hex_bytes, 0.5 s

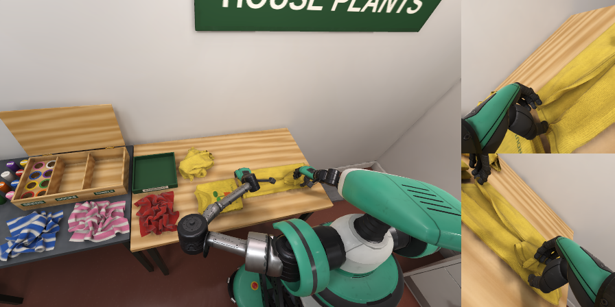R 462 926 613, -2 100 5, -44 -6 90, 35, tips 15 22 125, 21 72 125, 4 72 126, -12 72 122, -27 75 109. L 166 933 593, -1 100 8, 11 8 -99, 35, tips 15 -22 124, 21 -72 125, 4 -72 125, -12 -73 122, -28 -74 109. Base. Camera 971, 8 76 64, 99 -10 0

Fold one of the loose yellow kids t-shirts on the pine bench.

74A81A67484D8195E0A288008008008008008008008008008008008008008008008B885567778681D9E0A36800800800800800800800800800800800800800800800800800800
